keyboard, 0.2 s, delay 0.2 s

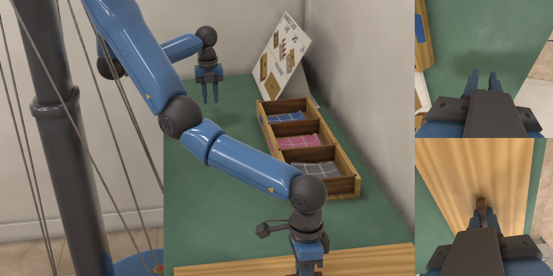R 154 797 810, 0 100 0, 8 0 -100, 18. L -38 722 1622, 0 100 0, -100 0 -7, 26. Base. Camera 825, -3 47 88, 100 7 0

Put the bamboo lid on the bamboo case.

R> a1 r34 w4 x17
